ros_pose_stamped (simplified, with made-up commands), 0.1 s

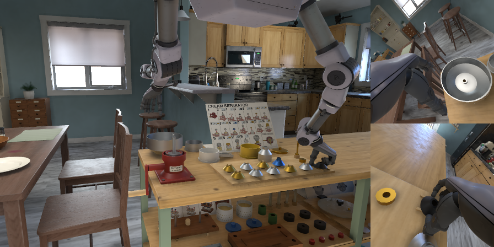R 70 -595 820, 6 -2 -100, -43 -90 -1, 30, tips 15 15 110, 24 78 111, 5 44 74, -11 40 66, -27 38 59. L 641 -27 1046, 0 0 -100, -100 0 0, 96, tips 15 12 123, 26 -105 124, 5 -106 125, -16 -106 122, -40 -102 103. Base. Camera -555 540 1241, 83 -52 -19, -53 -85 0
right_pose: {position: {x: 0.0700, y: -0.5953, z: 0.8197}, orientation: {x: 0.975, y: -0.218, z: 0.033, w: 0.003}}
right_gripper: {position: 0.0305}
right_thumb: {thumb_x: 0.0155, thumb_y: 0.0153, thumb_z: 0.1099}
right_index: {index_x: 0.0237, index_y: 0.0778, index_z: 0.1113}
right_middle: {middle_x: 0.0050, middle_y: 0.0437, middle_z: 0.0740}
right_ring: {ring_x: -0.0113, ring_y: 0.0402, ring_z: 0.0660}
right_little: {little_x: -0.0270, little_y: 0.0376, little_z: 0.0595}
left_pose: {position: {x: 0.6409, y: -0.0272, z: 1.0460}, orientation: {x: -0.707, y: 0.707, z: 0.000, w: 0.000}}
left_gripper: {position: 0.0960}
left_thumb: {thumb_x: 0.0150, thumb_y: 0.0120, thumb_z: 0.1231}
left_index: {index_x: 0.0259, index_y: -0.1054, index_z: 0.1244}
left_middle: {middle_x: 0.0050, middle_y: -0.1062, middle_z: 0.1253}
left_ring: {ring_x: -0.0161, ring_y: -0.1063, ring_z: 0.1217}
left_little: {little_x: -0.0397, little_y: -0.1020, little_z: 0.1032}
base: {forward: 0.0000, left: 0.0000, turn_left: 0.000}

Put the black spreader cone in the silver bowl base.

right_pose: {position: {x: 0.0700, y: -0.5954, z: 0.8162}, orientation: {x: 0.975, y: -0.219, z: 0.033, w: 0.004}}
right_gripper: {position: 0.0269}
right_thumb: {thumb_x: 0.0155, thumb_y: 0.0168, thumb_z: 0.1091}
right_index: {index_x: 0.0238, index_y: 0.0764, index_z: 0.1096}
right_middle: {middle_x: 0.0050, middle_y: 0.0432, middle_z: 0.0741}
right_ring: {ring_x: -0.0113, ring_y: 0.0397, ring_z: 0.0660}
right_little: {little_x: -0.0270, little_y: 0.0376, little_z: 0.0591}
left_pose: {position: {x: 0.6412, y: -0.0271, z: 1.0460}, orientation: {x: -0.707, y: 0.707, z: 0.000, w: 0.000}}
